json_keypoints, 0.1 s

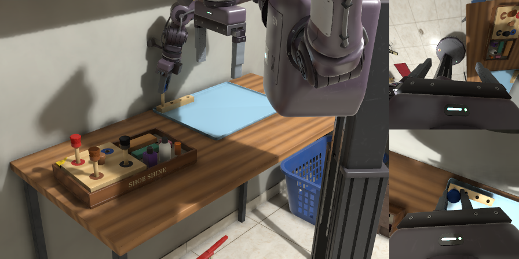R 398 -558 94, 23 -10 -97, -40 -92 0, 28. L 272 130 418, 0 0 -100, 52 -85 0, 110. Base. Camera 366 1067 734, -5 -89 -44, -100 5 1
{"right": {"points": [370.8, -546.1, 210.3, 407.7, -536.0, 94.0, 388.3, -580.4, 94.1]}, "left": {"points": [271.9, 130.0, 538.3, 305.7, 74.6, 418.3, 237.7, 185.4, 418.3]}, "base": [0.0, 0.0, 0.000]}

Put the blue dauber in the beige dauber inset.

{"right": {"points": [373.5, -538.0, 238.1, 409.5, -530.0, 121.8, 391.9, -570.3, 121.9]}, "left": {"points": [271.6, 130.5, 538.4, 305.4, 74.9, 418.4, 237.4, 185.7, 418.3]}}
